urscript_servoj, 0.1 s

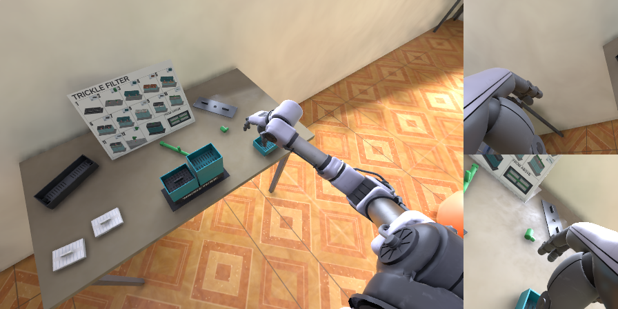R joints 3 43 103 33 -67 18, 500 -491 909, -1 0 -100, 99 -15 -1, 94, tips 15 -8 124, 25 101 125, 5 101 125, -11 40 66, -27 38 59. L joints 9 26 129 0 -86 23, 501 408 1070, 29 21 -93, -91 -25 -34, 96, tips 15 12 123, 26 -105 124, 5 -106 125, -16 -106 122, -40 -102 103. Torso joints 477. Base. Head -46 57. Camera 208 -50 1577, 38 -39 -84, -72 -70 0
servoj([0.0533, 0.7424, 1.7943, 0.5699, -1.1767, 0.3181]) # right
rq_move(4) # right
set_thumb([0.015, -0.008, 0.124]) # right
set_index([0.025, 0.101, 0.125]) # right
set_middle([0.005, 0.101, 0.125]) # right
set_ring([-0.011, 0.040, 0.066]) # right
set_little([-0.027, 0.038, 0.059]) # right
servoj([0.1591, 0.4557, 2.2517, 0.0032, -1.5019, 0.4012]) # left
rq_move(0) # left
set_thumb([0.015, 0.012, 0.123]) # left
set_index([0.026, -0.105, 0.124]) # left
set_middle([0.005, -0.106, 0.125]) # left
set_ring([-0.016, -0.106, 0.122]) # left
set_little([-0.040, -0.102, 0.103]) # left
set_torso([0.477])
set_base([0.000, 0.000, 0.0000])
set_head([-0.8008, 1.0004])

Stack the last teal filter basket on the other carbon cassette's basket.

servoj([-0.0055, 0.8346, 1.6934, 0.6778, -1.0270, 0.2673]) # right
set_middle([0.005, 0.102, 0.125]) # right
servoj([0.1596, 0.4530, 2.2516, -0.0008, -1.5028, 0.3983]) # left
set_base([0.000, 0.000, -0.0001])
